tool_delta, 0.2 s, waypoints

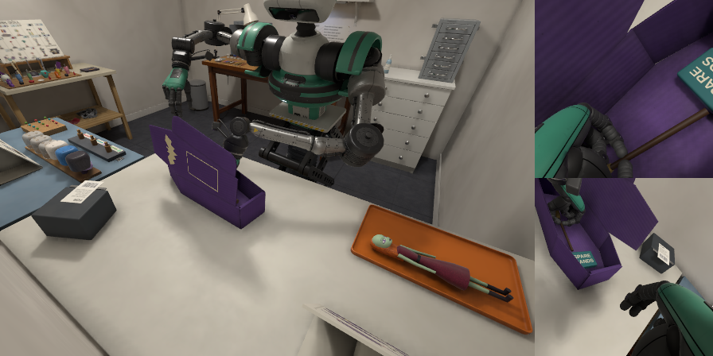R -300 332 874, 1 100 0, -18 0 -98, 80, tips 16 0 125, 24 94 125, 7 95 125, -10 40 66, -22 39 59. L -123 488 575, 13 98 12, 69 -18 70, 0, tips 18 -36 106, 19 -54 107, 6 -45 63, -10 -43 56, -22 -42 51. Base. Camera 1272, 2 59 81, 100 -3 0

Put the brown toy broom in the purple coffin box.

R500500500500500500499t500500500i500500500m500500500r500500501l500500500 L500500500500500500501t500501500i500499500m500500500r500501500l500500500 B500500500
